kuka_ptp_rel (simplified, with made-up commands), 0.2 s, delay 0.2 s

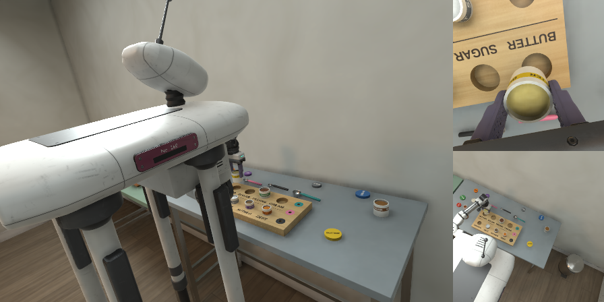R joints -89 96 84 108 -98 -94 -20, 632 266 114, 0 -1 -100, 0 100 -1, 51. Torso joints 669. Base. Camera -254 -603 649, 66 68 -31, 67 -72 -16

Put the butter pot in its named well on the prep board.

PTP_REL {A1 -0.10, A2 -0.58, A3 0.56, A4 0.04, A5 0.71, A6 0.36, A7 0.12}
GRIP(39.9)
